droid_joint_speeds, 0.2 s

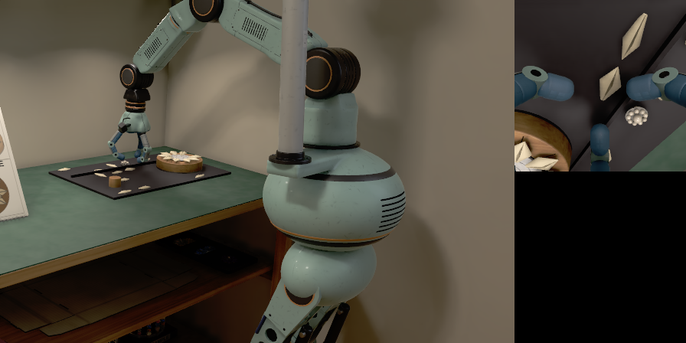R joints -5 59 73 0 43 7, 608 53 42, 1 0 -100, 100 -3 1, 48, tips 0 -32 132, 28 16 132, -28 16 132. Torso joints 314. Base. Camera -804 1252 518, 60 -76 -25, -77 -63 9

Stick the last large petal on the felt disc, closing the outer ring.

[0.00, 0.17, -0.05, 0.00, -0.12, -0.04, 0.66, 0.000, 0.000, 0.000, 0.000, 0.000, 0.000, 0.000, 0.000, 0.000, 0.000, 0.000, 0.000, 0.00]
